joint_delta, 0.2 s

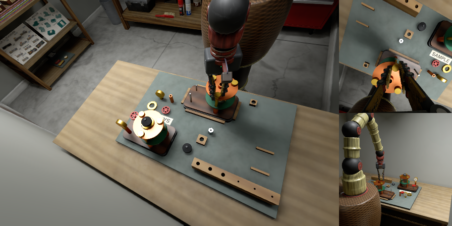R joints -27 10 46 97 -1 27 160, 455 220 182, 0 0 -100, 74 -67 0, 22. Torso joints 405. Base. Camera 753 421 668, -22 -47 -85, -72 67 -19

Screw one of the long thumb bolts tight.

R500501499499500501500515 B500500500
